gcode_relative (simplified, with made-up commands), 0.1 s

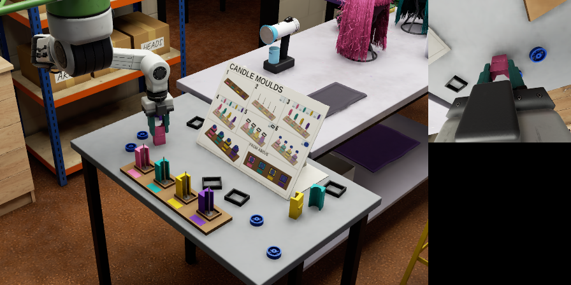R 697 229 918, 0 0 -100, -95 32 0, 37. Base. Camera -291 -1131 1944, 57 62 -54, 74 -67 0

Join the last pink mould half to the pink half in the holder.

G91 G1 X-1.3 Y-1.5 Z12.0 A0.0 B0.0 C0.0 S27.8
